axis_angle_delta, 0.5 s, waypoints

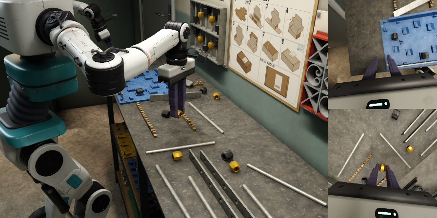R 284 -474 91, 1 0 -100, -99 -15 -1, 25. L 493 181 84, 34 -15 -93, -42 -91 0, 36. Base. Camera -365 -1151 552, 59 68 -43, 75 -67 -2

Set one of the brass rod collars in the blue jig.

right position: 5.2 18.5 1.3; rotation: -0.01 0.02 1.00 24.8; gripper: 0.0
left position: 0.0 0.0 0.0
base: 0.0 0.0 0.0
